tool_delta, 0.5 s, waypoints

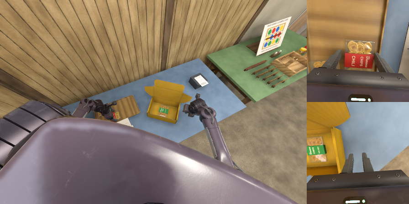R 259 754 321, 6 98 20, 96 0 -27, 22. L -320 850 341, 19 98 8, 40 -1 -92, 86. Base. Camera 878, 0 88 48, 100 0 0

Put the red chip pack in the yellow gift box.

R500500500 L498498507501500500486 B500500500
